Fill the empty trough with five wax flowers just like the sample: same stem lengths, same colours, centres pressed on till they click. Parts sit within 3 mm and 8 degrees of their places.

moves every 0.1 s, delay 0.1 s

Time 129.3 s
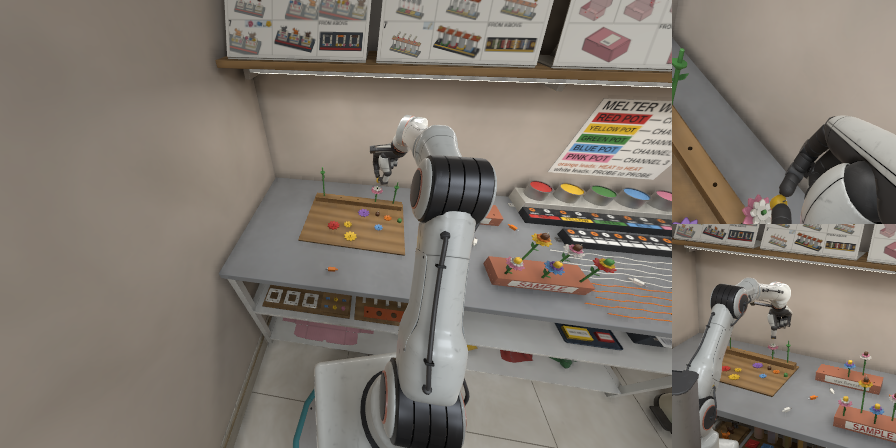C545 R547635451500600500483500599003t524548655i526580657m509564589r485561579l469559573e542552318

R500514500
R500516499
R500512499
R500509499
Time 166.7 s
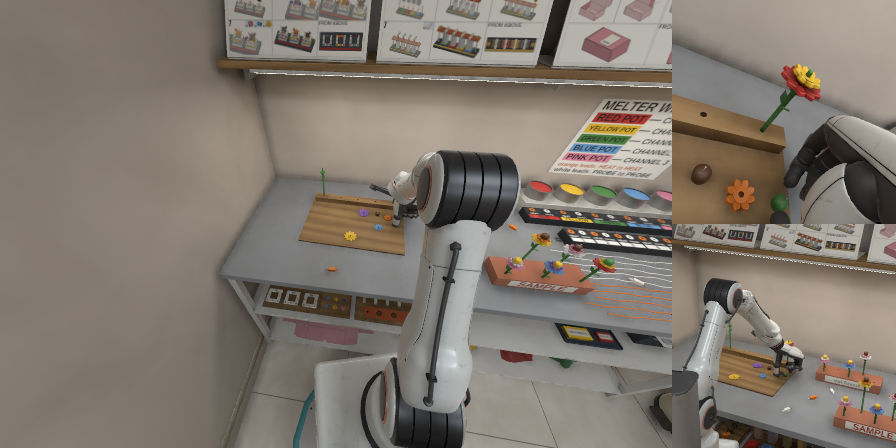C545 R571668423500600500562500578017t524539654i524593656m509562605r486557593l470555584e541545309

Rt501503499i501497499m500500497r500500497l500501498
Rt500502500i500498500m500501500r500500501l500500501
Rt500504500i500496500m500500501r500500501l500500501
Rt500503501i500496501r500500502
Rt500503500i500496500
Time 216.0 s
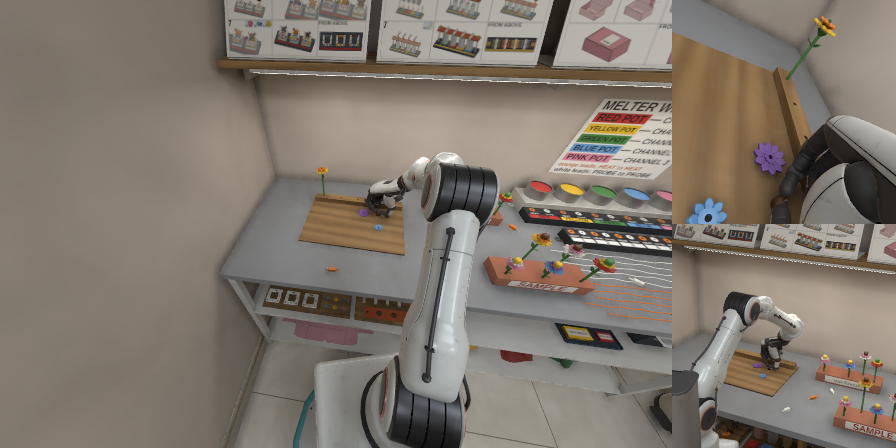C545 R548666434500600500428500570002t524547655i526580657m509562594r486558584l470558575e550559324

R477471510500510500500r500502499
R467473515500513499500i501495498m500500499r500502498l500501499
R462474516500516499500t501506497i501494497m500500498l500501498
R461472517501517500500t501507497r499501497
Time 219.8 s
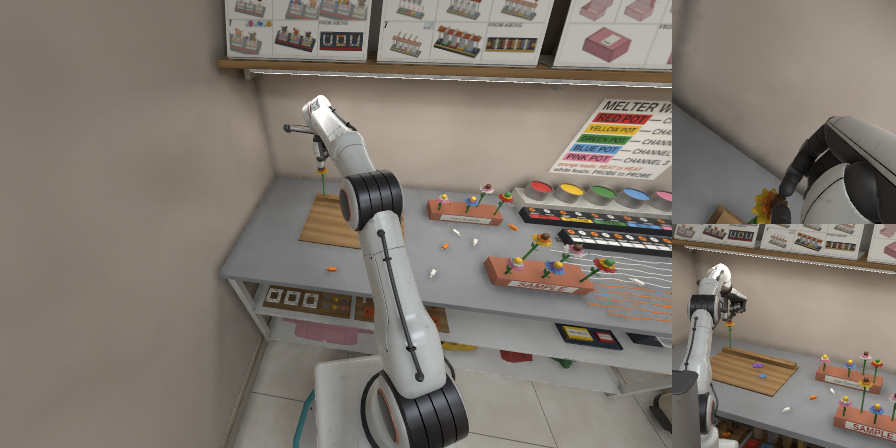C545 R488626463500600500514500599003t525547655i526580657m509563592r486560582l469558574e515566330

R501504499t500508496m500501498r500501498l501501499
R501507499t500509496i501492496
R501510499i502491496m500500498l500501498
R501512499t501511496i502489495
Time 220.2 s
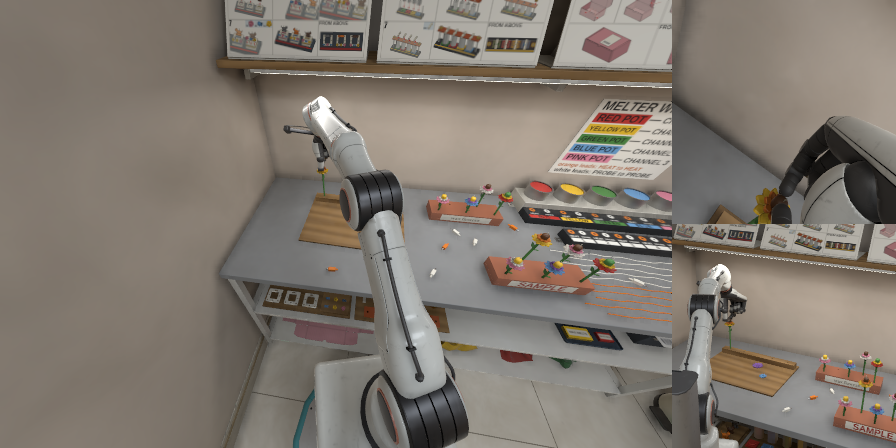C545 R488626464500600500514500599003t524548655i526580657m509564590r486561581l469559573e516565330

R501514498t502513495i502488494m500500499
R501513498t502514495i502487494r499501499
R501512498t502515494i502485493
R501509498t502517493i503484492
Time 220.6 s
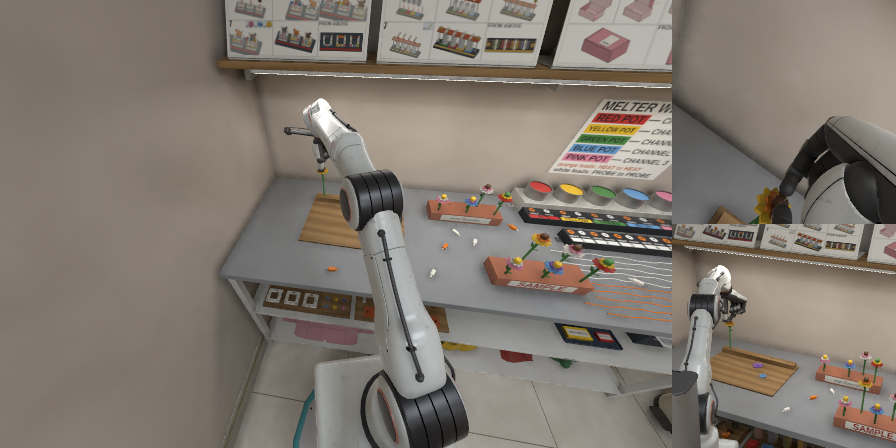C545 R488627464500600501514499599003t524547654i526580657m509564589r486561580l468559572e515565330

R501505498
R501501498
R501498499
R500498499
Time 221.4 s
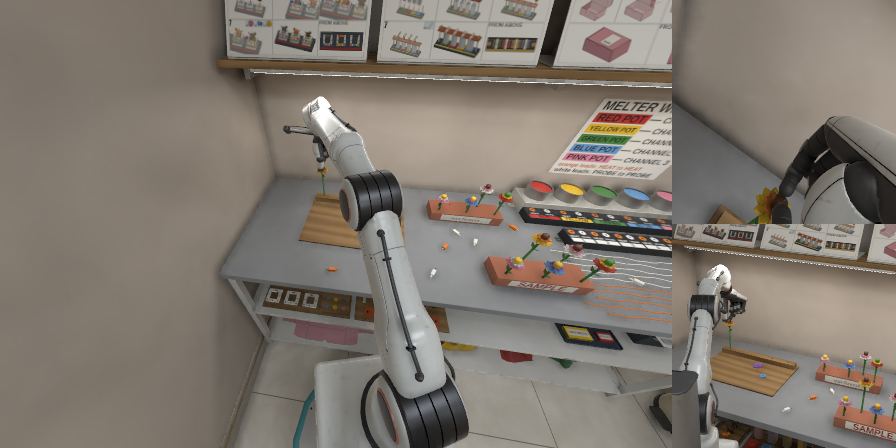C545 R488626463500600500514500599003t524547655i526580657m509564589r485561579l468559572e515566330

hold
R501497499
R501494499
R501491499
R501490499
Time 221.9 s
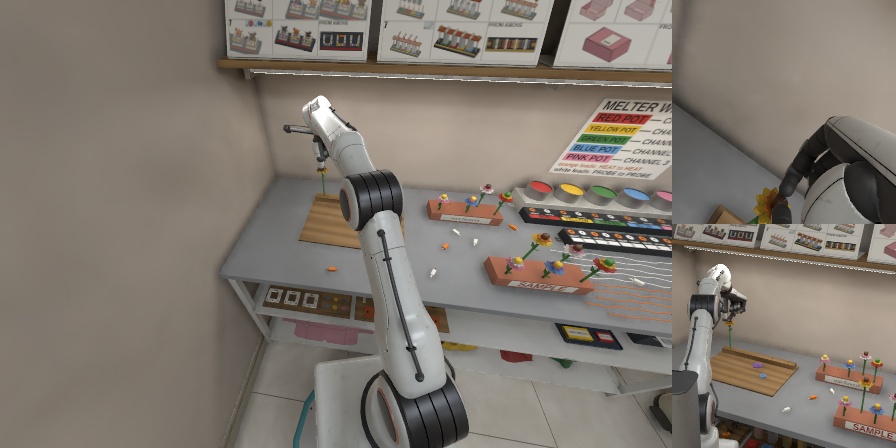C545 R488625463500600500514500599003t524547655i526580657m509564589r485561579l468559572e516566330

R500492499
R500494499
hold
hold
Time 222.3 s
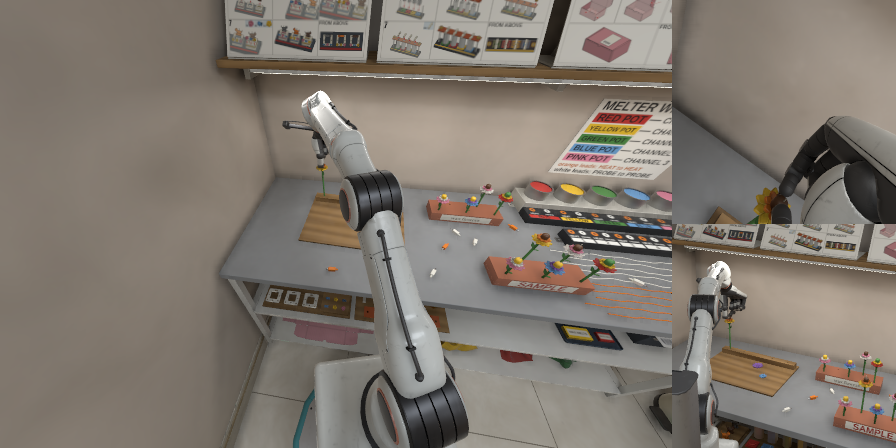C545 R488622463500600500514500599003t524548655i526580657m509564589r485561579l468559572e515566330

hold
R502487499
R506477498
R517476495
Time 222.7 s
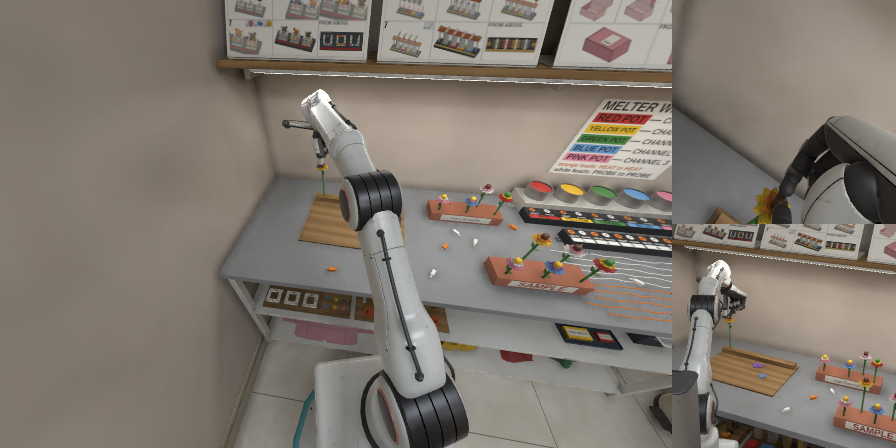C545 R488621463500600500514500599003t524548655i526580657m509564589r485561579l468559572e515566330

R529486493501500500500
R541495491
R550501489
R555504488500499500500
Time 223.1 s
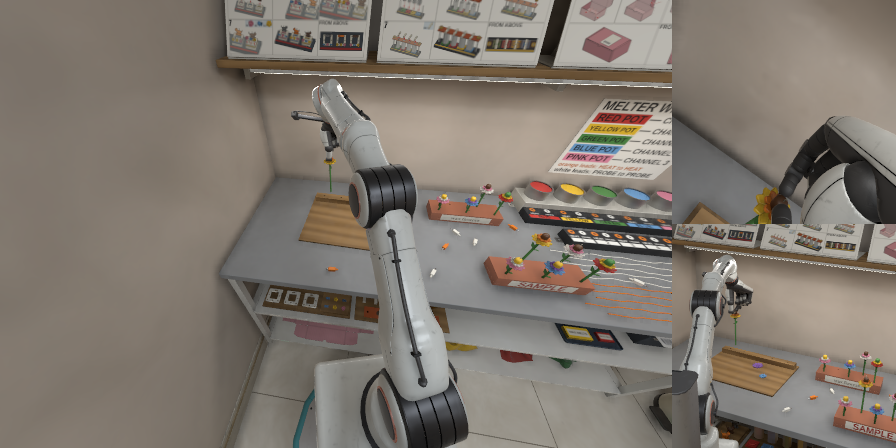C545 R499614461500600501514499599003t524548655i526580658m509564589r485561579l468559572e521559326

R555503489
R555500491
R556497492
R555496492
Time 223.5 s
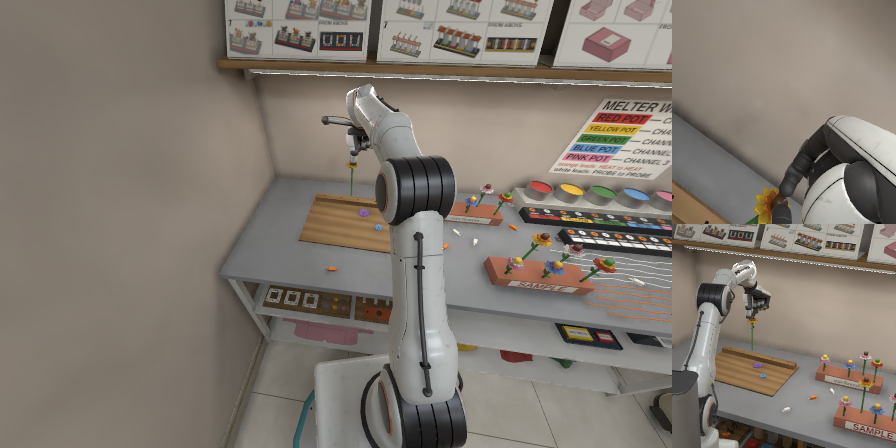C545 R523616456500600501513499599003t524548655i526580658m509564589r485561579l468559572e530552319

R556495492499499500500
R554496492
R555496492
R555497491
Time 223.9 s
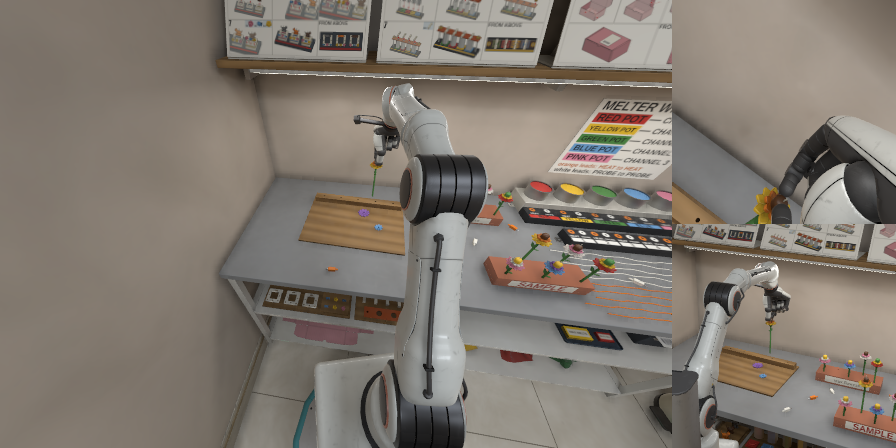C545 R546615453500600500512500599003t524548655i526580658m509564589r485561579l468559572e538550316

R555498491500500499500
R554499492
R554500492501500500500
R555500491501499500500
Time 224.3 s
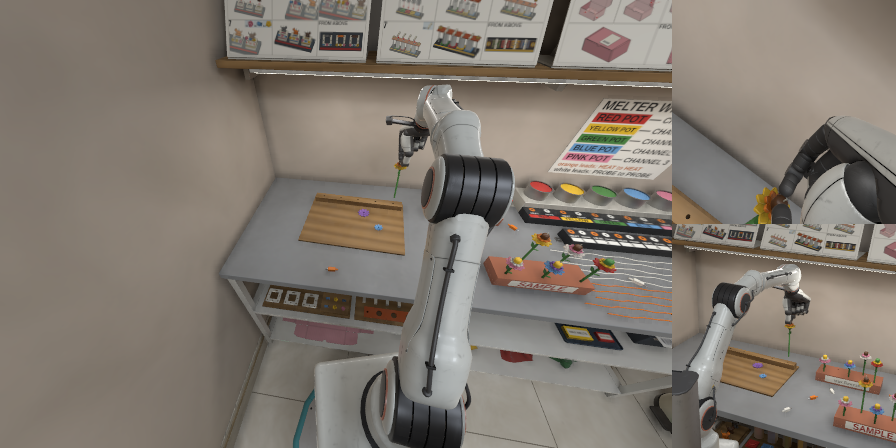C545 R570614449500600500512500599003t524548655i526580658m509564589r485561579l468559572e547550315

R555499491
R554498492
R554498492
R554497491
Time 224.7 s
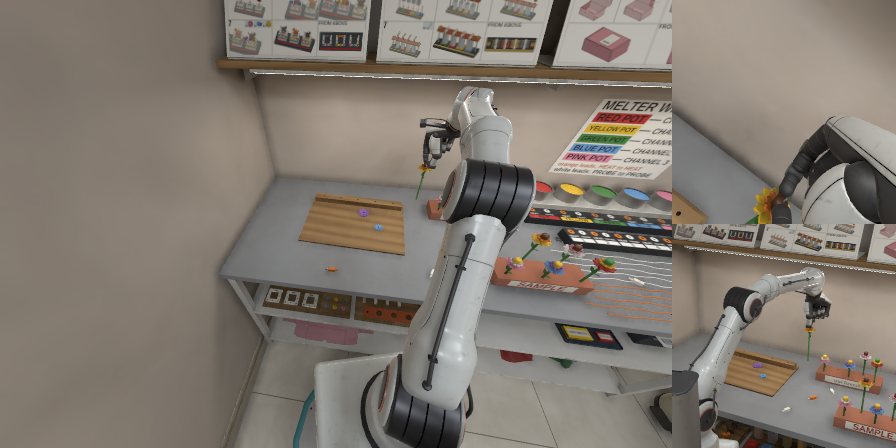C545 R594614446500600501510499599003t524548655i526580658m509564589r485561579l468559572e556553316

R554497490
R550498489500499500500
R545499490
R535500491
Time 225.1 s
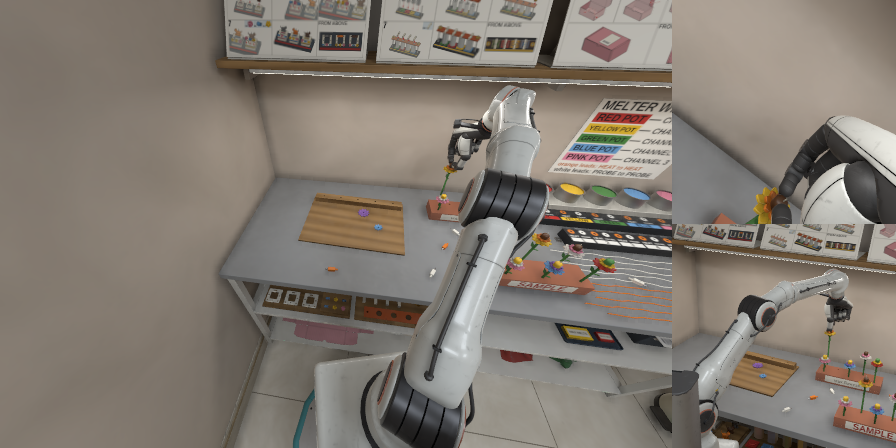C545 R617613442500600501510499600003t524548655i526580658m509564589r485561579l468559572e566560319

R525500493
R515500495500500499500
R509500497t503515493i503486492
R505500498t502511495i501490495m500500499r500500499
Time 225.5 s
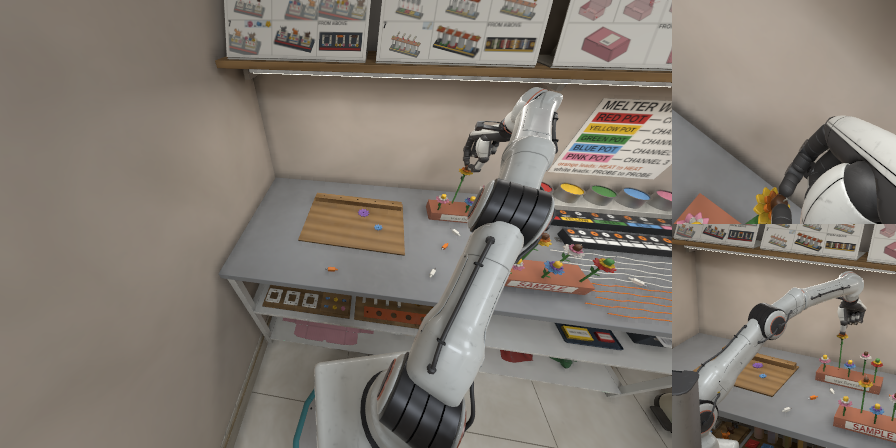C545 R629614439500600501509499600003t524548655i526580658m509564589r485561579l468559572e573566321

R503500498t502509496i501492496
R501499498
hold
hold
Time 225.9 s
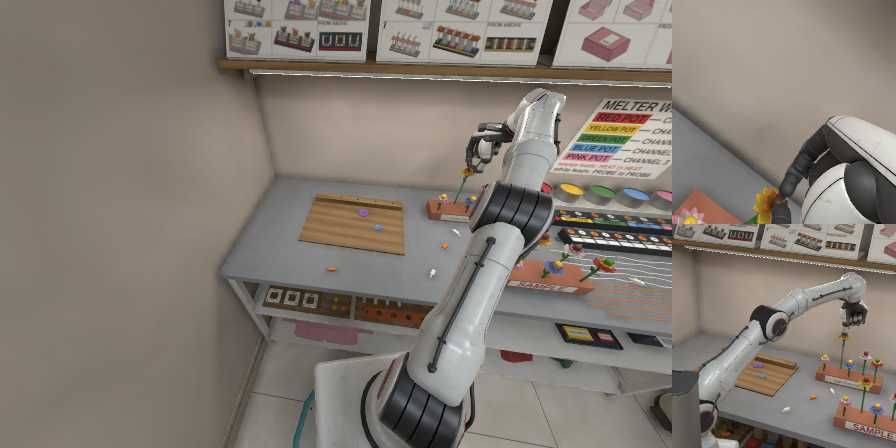C545 R631614438500600501509499600003t524548655i526580658m509564588r485561579l468559572e574567321

hold
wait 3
R498498498
hold
hold
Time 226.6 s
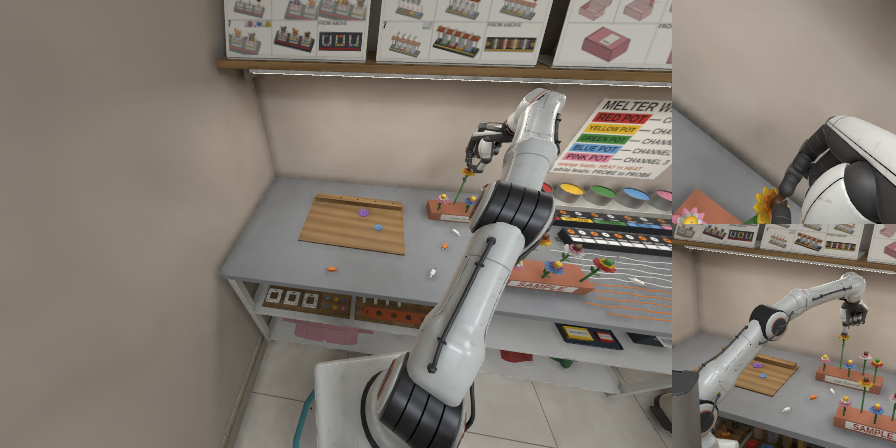C545 R631614438500600501509499600003t524548655i526580658m509564588r485561579l468559572e574566321

hold
R495503507
R492506513
R493507510i501491495m500500501
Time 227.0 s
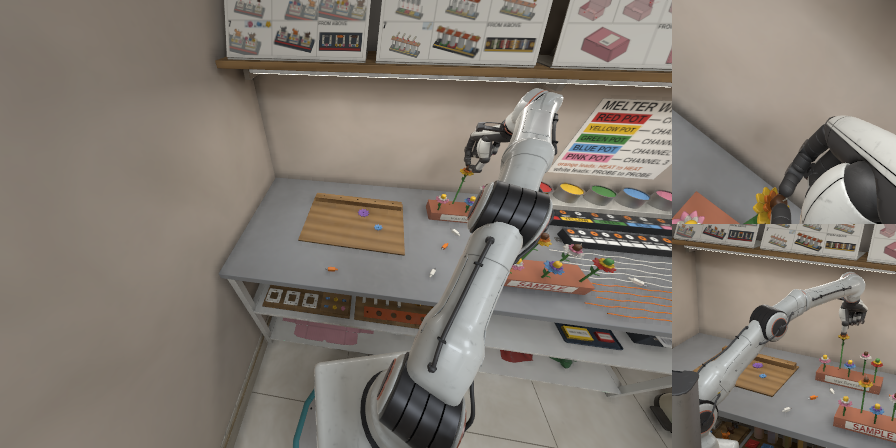C545 R630615441500600501509499600003t524548655i526580658m509564588r485561579l468559572e574567322

R497504502
R499503499t501511495i502490494
R499504499
hold
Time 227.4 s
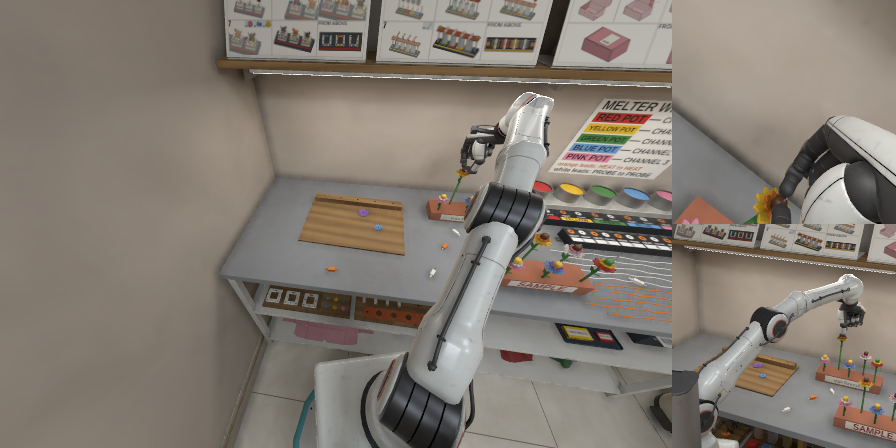C545 R629618442500600501509499600003t524548655i526580658m509564589r485561579l468559572e573569323

hold
hold
hold
R499503497501500500500
R498507494502500500500
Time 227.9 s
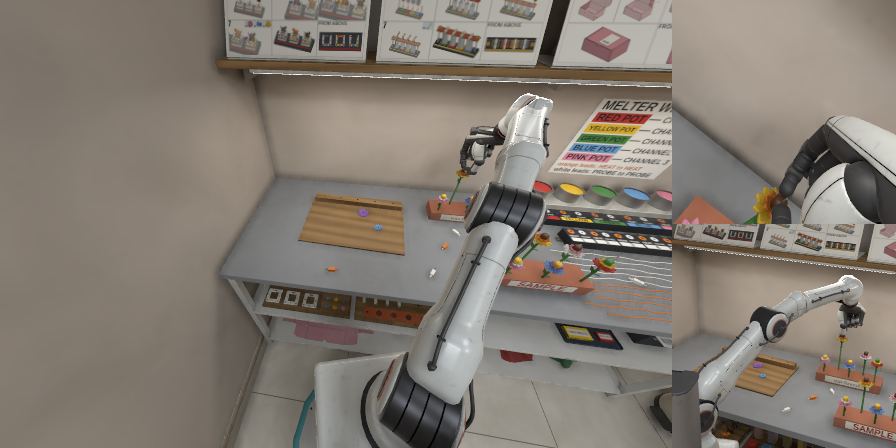C545 R629618442500600501509499600003t524548655i526580658m509564589r485561579l468559572e573569323

R498508494503500499500
R498508495503500499500t501512495i502489494
R499508497
R500506498
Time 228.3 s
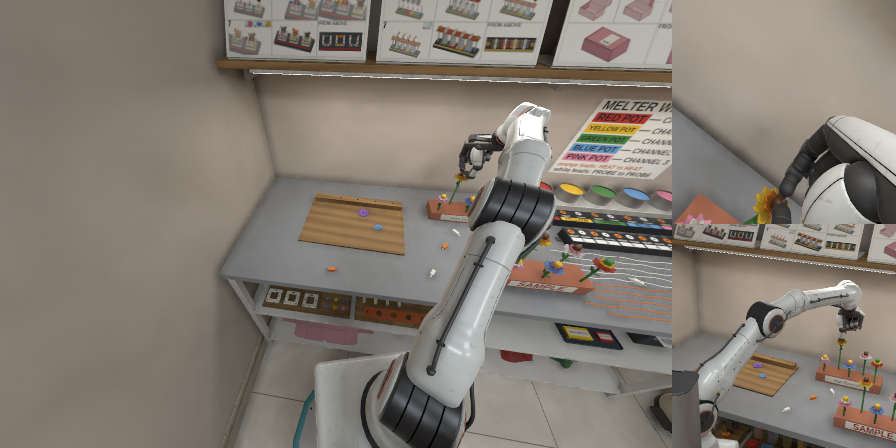C545 R628622441501600504509496600003t524548655i526580658m509564589r485561579l468559572e571563319

R499503499
Rt501509496i501492496m500500499
R499499499
hold
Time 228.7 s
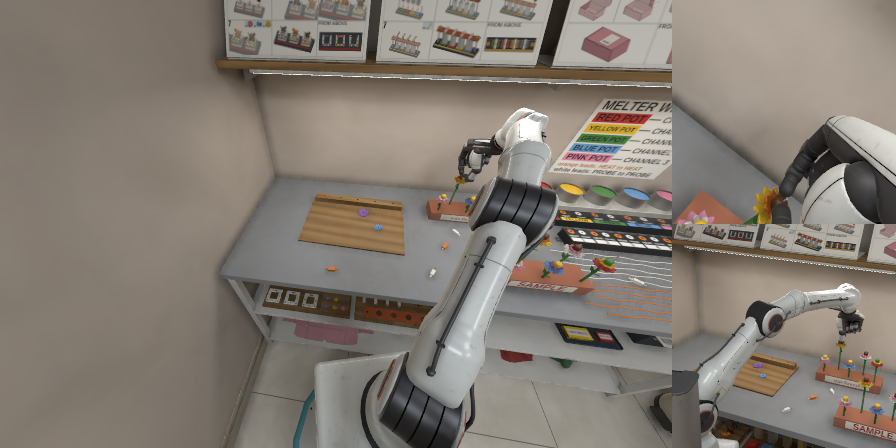C545 R628625441501600504509496599003t524548655i526580658m509564589r485561579l468559572e571563319

hold
R499499499
Rt501504498i501496498
R499500499t500500501i500499500
Rt500499500i500501500
Rt500498500i500502500
Rt500497500i500503500
Rt500496500i499504500
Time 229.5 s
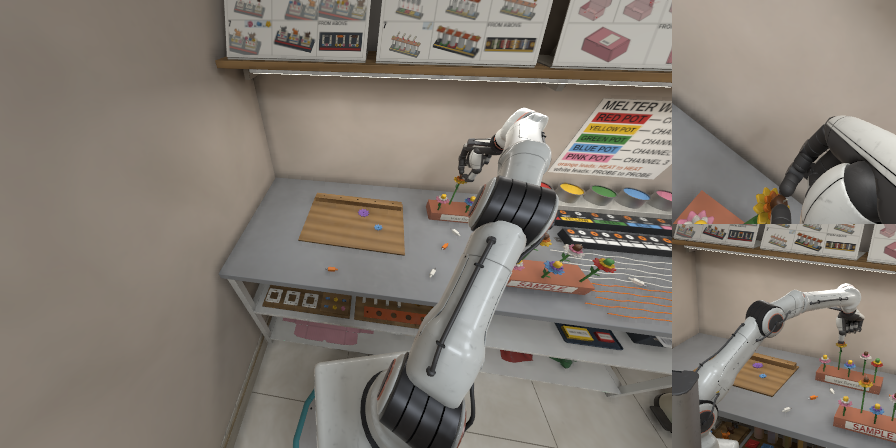C545 R628625441501600504509496599004t524547655i526581658m509564588r485561579l468559572e571563319

Rt500492499i498511499m500499506r500498505l501498504
Rt499488501i498514499m500497510
Rt498486505i498517500m500497511r500497510l501497508
Rt495486514i498513508m499499510r500499506l500499505
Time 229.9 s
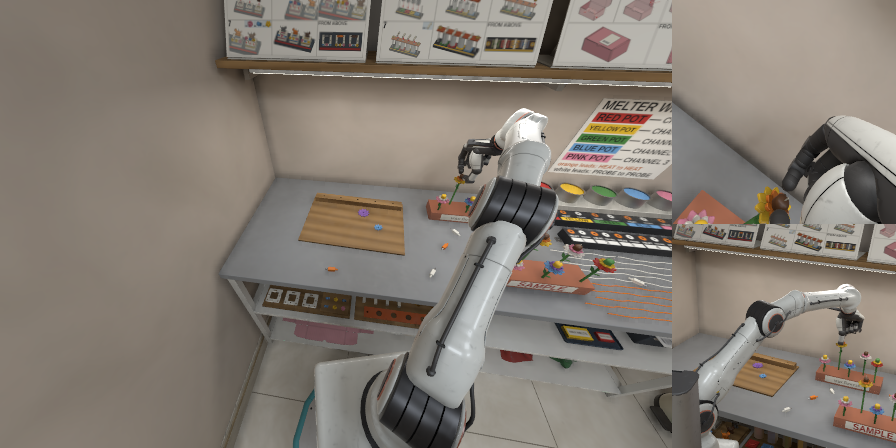C545 R628625441501600504509496599020t524536656i524594657m509561596r486559584l469557576e571563319

Rt497493509m499501507r500500505l501499504
Rt499497504i499505507r500500503l501500502
Ri499503503m500501502r500500503l501500502
Ri499502502m500500501r500500503l501500502
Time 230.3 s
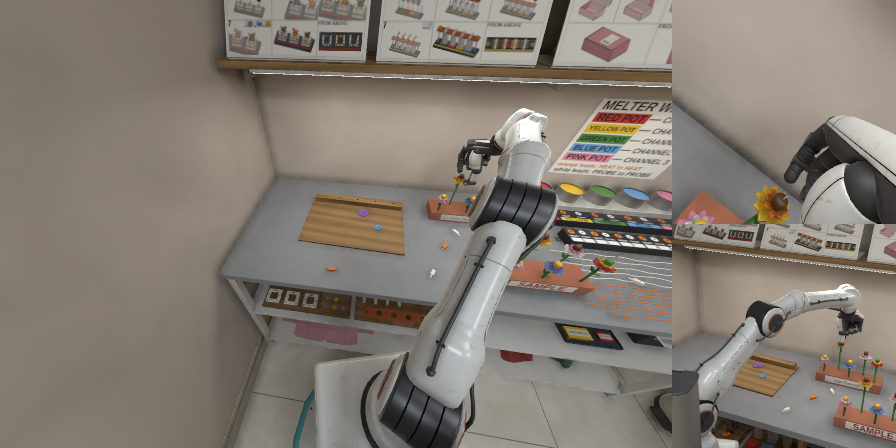C545 R628625441501600504509496599036t520526666i522605665m509562604r486558590l469556581e571563319

Rr500499502l500500503
Rt500499500m500500501r500499502
Rl500500502
hold
hold
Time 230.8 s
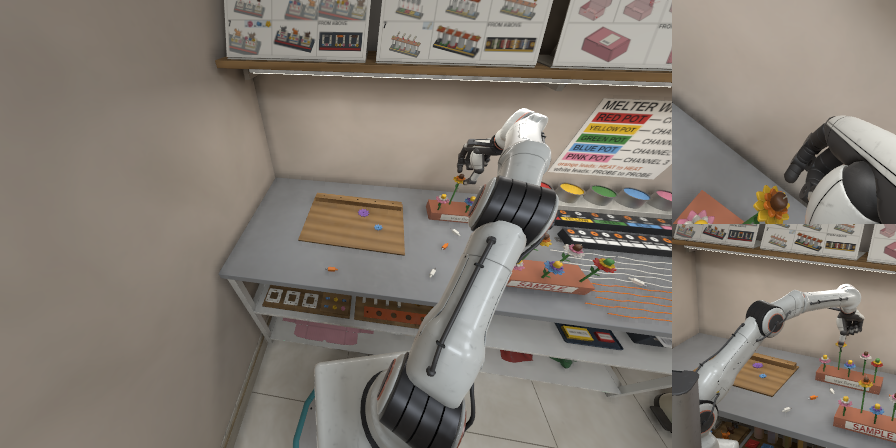C545 R628625441501600504509496599037t521526665i521607667m509562606r486557594l469556585e571563319

hold
R499492499
R499481499
R503475496500501500500
R508478490500503500500
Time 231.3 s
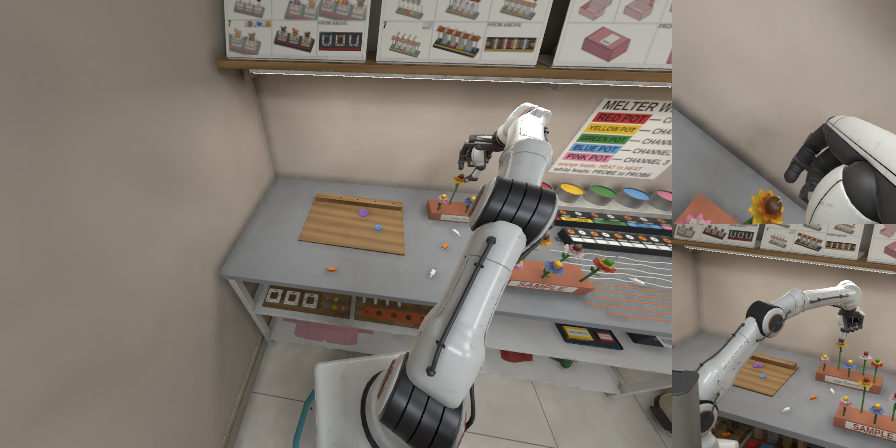C545 R628620441501600504509495599037t521526665i521607667m509562606r486557594l469556585e571563319

R517484482499506500500
R527489474499509500500
R534490468499511501500
R537489465498512501500
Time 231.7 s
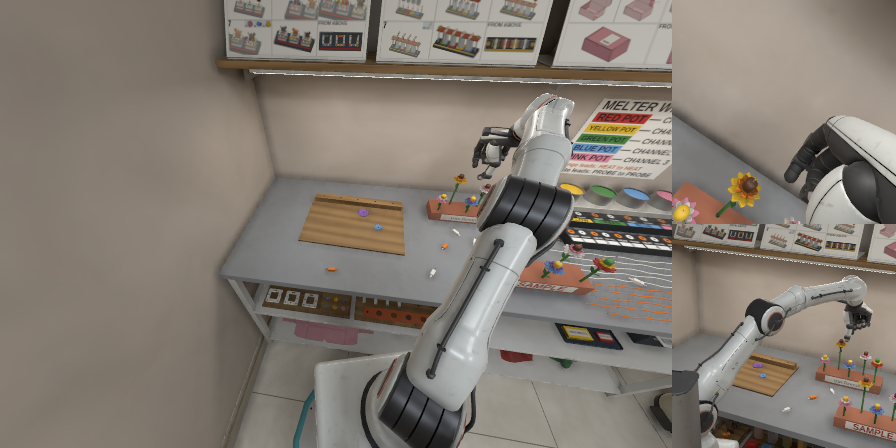C545 R637614432501600503520496598037t521526665i521607667m509562606r486557594l469556585e572560315

R537489464498512501500
R536489466498511500500
R530490470498510500500
R522492478498507500500
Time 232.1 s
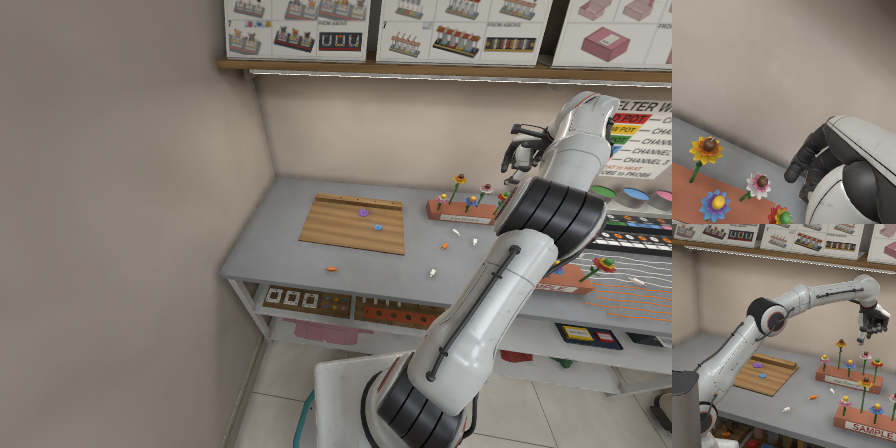C545 R653610417500600501537499593037t521526665i521607667m509562606r486557594l469556585e575557309

R512495487499504500500
R506498493499502499500
R501499497499501499500
R499499498
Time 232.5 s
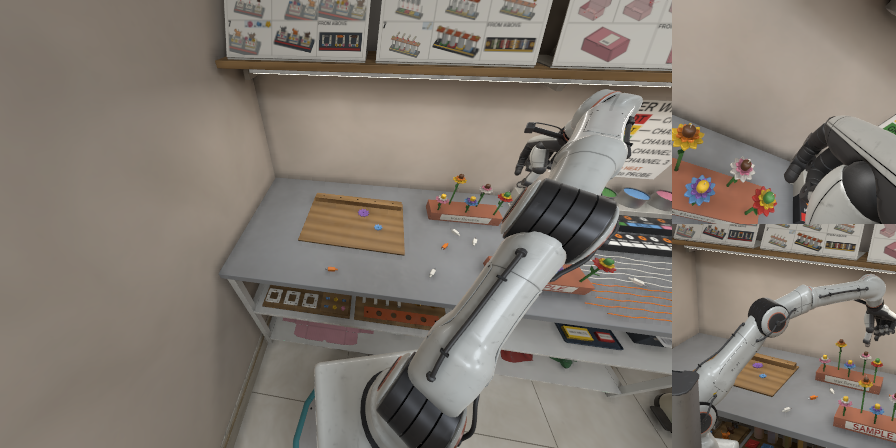C545 R659609412500600500542500591037t521526665i521607667m509562606r486557594l469556585e577557307

R499499499
hold
hold
hold
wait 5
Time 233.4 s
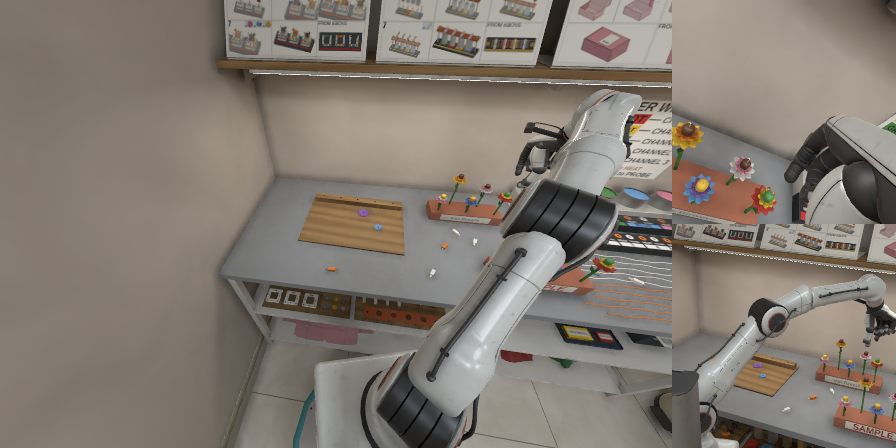C545 R659609412500600500542500591037t521526665i521607667m509562606r486557594l469556585e577557307

hold
R490500506t502505492i502495491
R480502515t503511489i503490489
R471505524t502512491i502489492
R466508529t501510496i501491497
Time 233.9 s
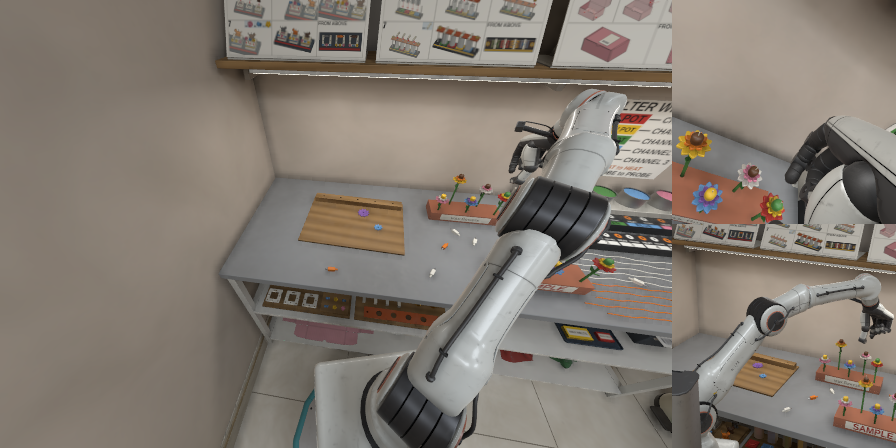C545 R654610416500600500543500590026t523533657i524599657m509562606r486557594l469556585e575557308

R462509532t500498499i500500499
R462508531t501502498i501496498m500500497r500500497l501500497
R464507530t500496500i500498500m501500500r500500501l501500500
R467507527t500503500m500500501r500500501
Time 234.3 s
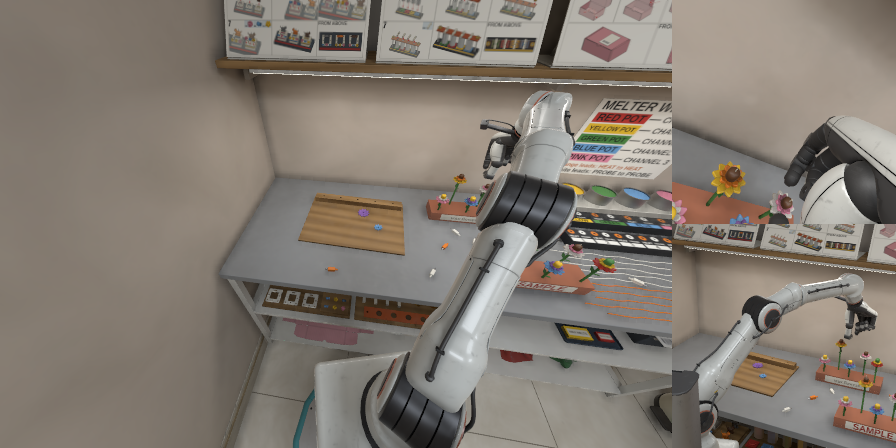C545 R638614430500600499543501590019t524537654i524594656m509562604r486557592l470556583e570558314

R475506521t500504500i500498500m500500501r500500501l500500501
R483503513t501511497i501493497m500500496r500500496l500500497
R490500507t501500500i500499500m500501500r500499500l500499500
R494500504t500502499i500496499m500500499r500500499l501500499
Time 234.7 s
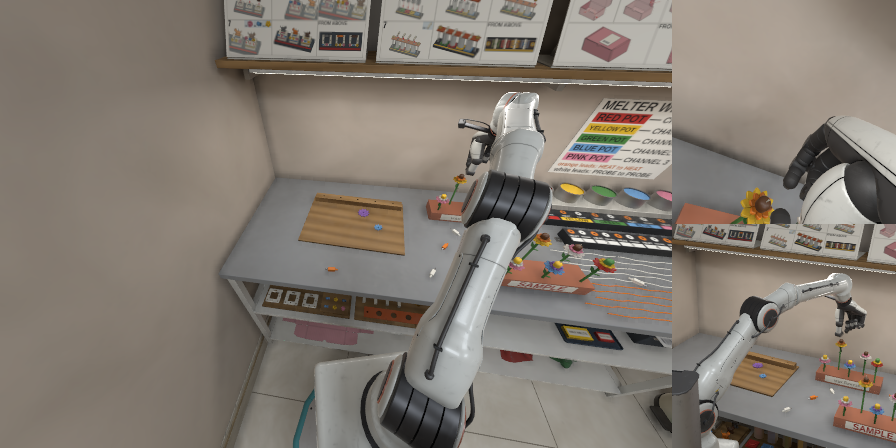C545 R629617439500600499543501590010t524544653i525589655m509562603r486557592l469556583e567560319

Rt499496502i499504502m500500503r500500502l501500502
R498500500t500499501
hold
Rr500500501
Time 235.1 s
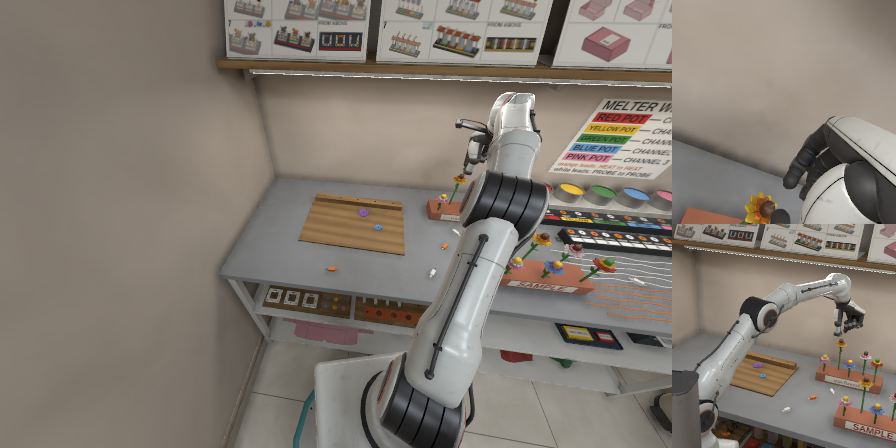C545 R628617440500600500543500591014t524541654i524592656m509562605r486557593l470556584e566560319

hold
hold
R500508499
R500517499501499500500
R500519499
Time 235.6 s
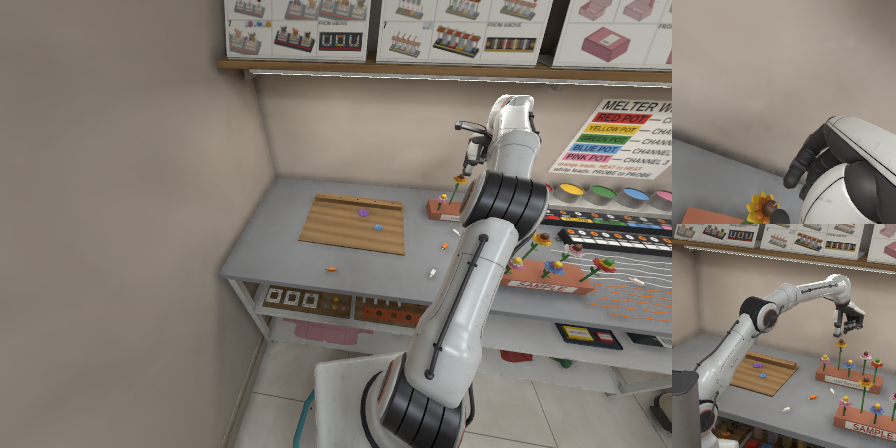C545 R628620440500600500542500591015t525541654i524593657m509562605r486557594l470556585e566560319

R499513499
R499506499
hold
hold
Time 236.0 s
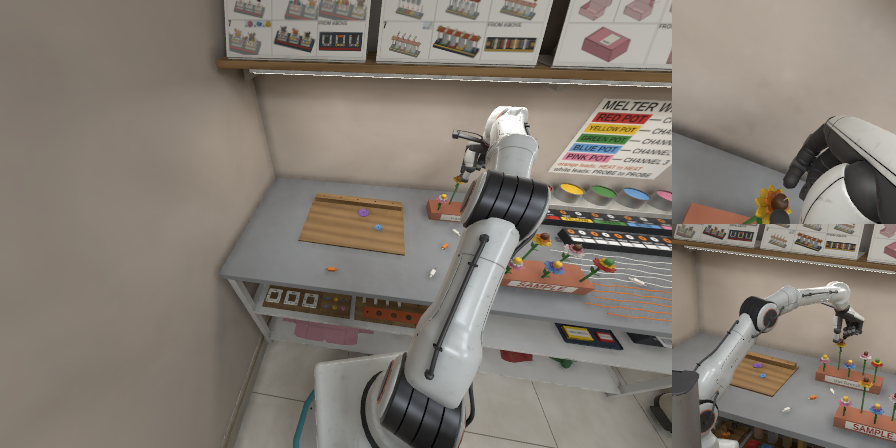C545 R628625440500600500542500591015t525541654i524593657m509562605r486557594l470556585e566560319

Rt500503500i501497500
Rt500505500i501495500
hold
Rt500503500i500495500
Ri500495500
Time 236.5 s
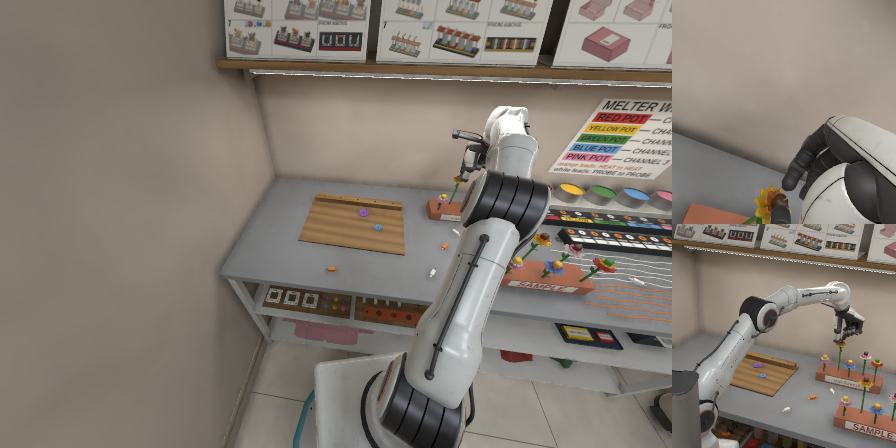C545 R628625440500600500542500591008t525545654i525588657m509562605r486557594l470556585e566560319

Rt499502500i500495500
Rt500502500i501495500
Rt500503500i501495500
Rt500504500i500495500
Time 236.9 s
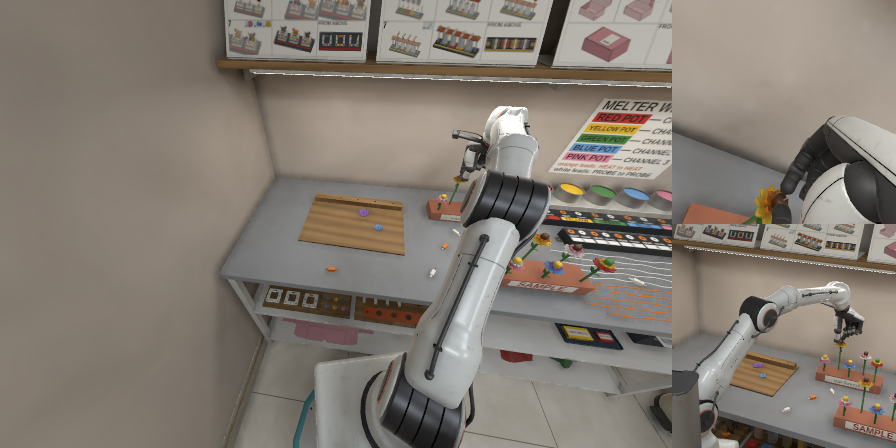C545 R628625440500600500542500591003t524547655i526583657m509562605r486557594l470556585e566560319

Rt500499500i500498500
Rt500501499i500498498m500500499r500500499l500500499
Rt501504498i501496497m500500496r500500496l500500496
Rt501505498m500499495l501500496
Rt501506498i501495498m500500495r500500496l501501496
